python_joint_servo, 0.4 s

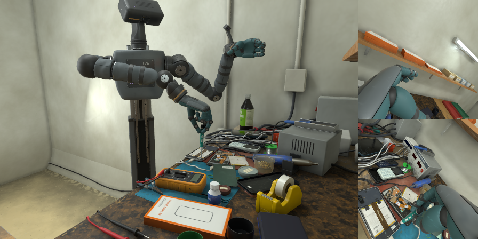R joints 90 3 -101 86 81 -36 16, 394 196 123, 2 12 -99, 29 95 13, 0, tips 14 39 124, 25 55 126, 6 54 125, -10 43 56, -22 42 51. L joints -27 48 86 132 88 -64 70, 322 388 411, 79 -56 -24, -61 -76 -23, 96, tips 15 12 123, 21 -106 124, 4 -106 125, -13 -107 122, -28 -104 102. Torso joints 688. Camera 1174 -46 342, -96 20 -22, 20 98 -1
right.servo_j([1.575, 0.052, -1.758, 1.500, 1.414, -0.626, 0.276])
right.gripper.move(0.000)
right.move_thumb(0.014, 0.039, 0.124)
right.move_index(0.025, 0.055, 0.126)
right.move_middle(0.006, 0.054, 0.125)
right.move_ring(-0.010, 0.043, 0.056)
right.move_little(-0.022, 0.042, 0.051)
left.servo_j([-0.474, 0.831, 1.508, 2.296, 1.530, -1.114, 1.221])
left.gripper.move(0.096)
left.move_thumb(0.015, 0.012, 0.123)
left.move_index(0.021, -0.106, 0.124)
left.move_middle(0.004, -0.106, 0.125)
left.move_ring(-0.013, -0.107, 0.122)
left.move_little(-0.028, -0.104, 0.102)
torso.move(0.688)

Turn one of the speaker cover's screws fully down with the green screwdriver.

right.servo_j([1.518, -0.012, -1.700, 1.653, 0.826, -1.004, 1.141])
right.move_thumb(0.016, 0.052, 0.119)
right.move_index(0.022, 0.046, 0.123)
right.move_middle(0.006, 0.047, 0.122)
left.servo_j([-0.479, 0.835, 1.511, 2.294, 1.531, -1.112, 1.224])
